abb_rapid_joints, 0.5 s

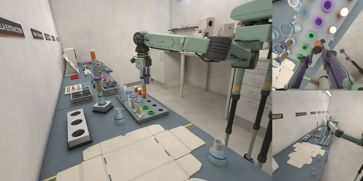R joints -35 105 84 78 76 99 -2, 803 -63 943, 0 0 -100, -70 -72 0, 23. Torso joints 608. Base. Camera 937 729 1200, -9 -93 -36, -99 13 -8
MoveAbsJ [-34.5,105.1,83.8,78.3,76.1,98.9,-1.6], vmax, fine, tool0;
g_MoveTo 23.3;
Set_torso [608.5];
Set_base [0.0,0.0,0.0];

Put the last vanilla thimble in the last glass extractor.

MoveAbsJ [-19.0,108.2,87.3,42.3,79.4,105.1,18.9], vmax, fine, tool0;
g_MoveTo 20.7;
